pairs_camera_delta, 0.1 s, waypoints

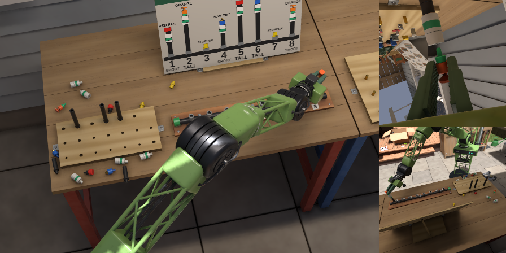R 460 -181 1914, 58 -46 67, -78 -53 32, 15. Base. Camera 1736, -1 -50 -87

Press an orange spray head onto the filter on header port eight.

position x=+0 y=+6 z=+8 grip=-15 | base forward=+0 left=+0 turn_left=+0.0
